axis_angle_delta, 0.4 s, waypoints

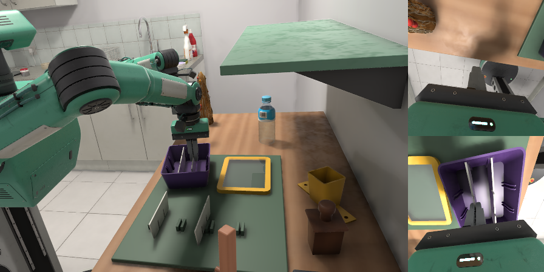R 541 105 73, 0 0 -100, -100 -9 0, 2. L 421 401 126, 1 -1 -100, -7 -100 1, 0. Base. Camera 722 -713 514, -16 90 -41, 99 13 -10

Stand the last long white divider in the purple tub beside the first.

right position: 0.0 0.0 -0.5; gripper: 0.0
left position: 0.0 0.0 0.0
base: 0.0 0.0 0.0
